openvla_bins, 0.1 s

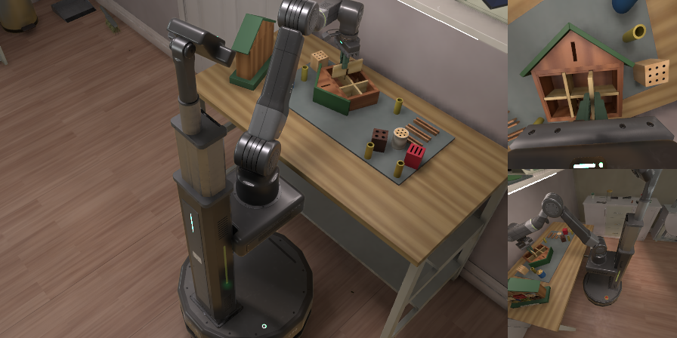R 340 -396 2028, 0 66 75, -36 -70 62, 7. Base. Camera 1387, 0 -66 -75

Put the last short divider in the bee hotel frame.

128 129 130 128 128 128 0 128 128 128
